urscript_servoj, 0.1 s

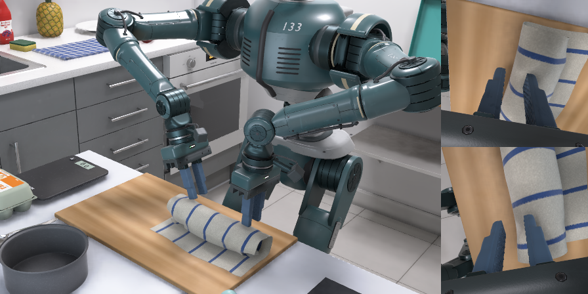R joints 94 21 -115 104 -87 44 -10, 403 24 83, 0 38 -93, 100 0 0, 23. L joints 98 47 -118 114 -93 65 -24, 406 186 81, 1 -5 -100, 100 0 1, 23. Torso joints 406. Base. Camera 1241 810 692, -70 -60 -40, -66 75 3
servoj([1.6477, 0.3689, -2.0052, 1.8125, -1.5255, 0.7762, -0.1783]) # right
rq_move(201) # right
servoj([1.7110, 0.8155, -2.0553, 1.9857, -1.6279, 1.1308, -0.4112]) # left
rq_move(202) # left
set_torso([0.406])
set_base([0.000, 0.000, 0.0000])

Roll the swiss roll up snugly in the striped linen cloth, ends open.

servoj([1.6270, 0.3566, -1.9752, 1.7171, -1.4567, 0.8091, -0.2834]) # right
servoj([1.6990, 0.7797, -2.0327, 1.8894, -1.5796, 1.1407, -0.4812]) # left
set_base([0.000, 0.000, 0.0001])
